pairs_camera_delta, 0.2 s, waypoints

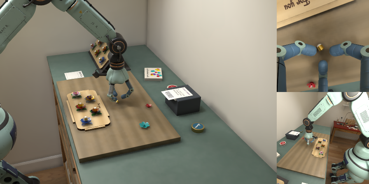R -89 27 1412, -1 87 49, 48 -43 77, 26, tips 0 -21 133, 18 11 133, -18 11 132. Base. Camera 761, 1 -87 -49

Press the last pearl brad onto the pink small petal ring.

position x=+1 y=+1 z=+2 rotation rx=-0.1 ry=+7.6 rz=+4.3 grip=+1 index index_x=+0 index_y=+0 index_z=+0 middle middle_x=+0 middle_y=+0 middle_z=+0 | base forward=+0 left=+0 turn_left=+0.0
